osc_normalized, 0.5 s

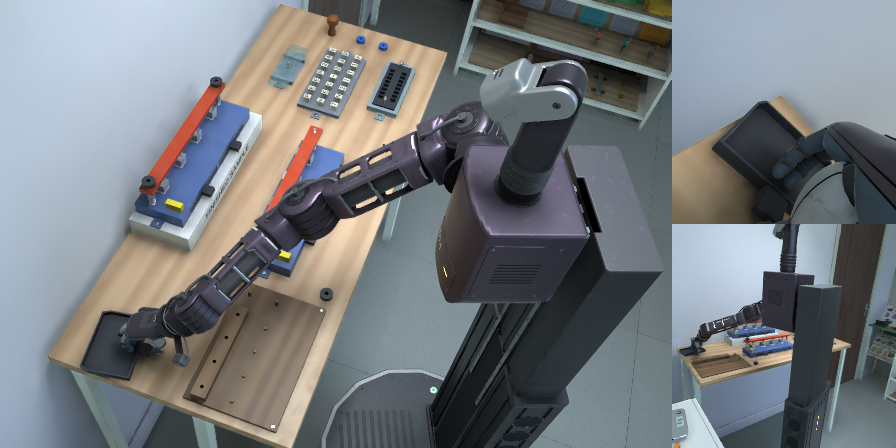R 640 -6 12, 10 -3 -99, 97 -21 10, 37, tips 13 15 105, 20 64 106, 5 64 106, -8 34 55, -18 32 50. Base. Camera 405 624 1284, -9 -59 -80, -100 5 8

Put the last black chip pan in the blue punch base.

[0.001, -0.004, -0.025, 0.000, 0.000, 0.000, 0.27, 0.000, 0.036, 0.000, 0.000, -0.032, 0.000, 0.000, -0.038, 0.000, 0.000, 0.000, 0.000, 0.000, 0.000, 0.000, 0.000, 0.000, 0.000]
